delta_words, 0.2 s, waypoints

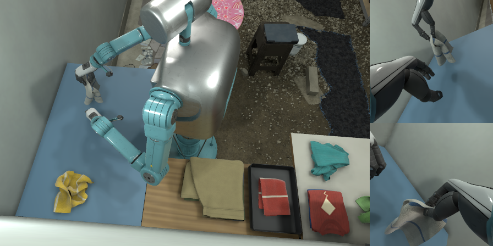R -485 1015 667, -26 96 -8, -92 -27 -28, 4, tips 13 31 124, 21 48 125, 6 51 127. L -415 1071 485, -16 98 14, 71 21 -67, 46, tips 15 -16 124, 21 -78 125, 4 -78 125. Base. Camera 1213, 2 92 40, 100 -2 0

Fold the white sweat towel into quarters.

R right 0 tipaway 0 close 4t506532487i497479489m499488492 L right 0 close 1t500500500i500500500m500499500 B500500500
